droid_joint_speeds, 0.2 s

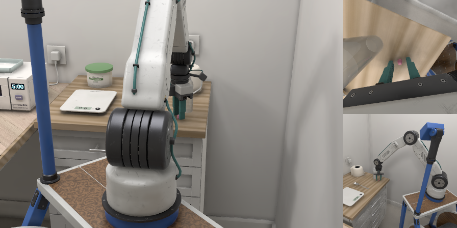R joints -43 39 98 0 43 55, 693 396 19, 0 0 -100, -21 -98 0, 34. Camera -284 -786 665, 57 72 -39, 78 -62 1

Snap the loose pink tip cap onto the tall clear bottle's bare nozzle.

[0.00, 0.03, 0.00, 0.00, -0.03, 0.00, 0.69]
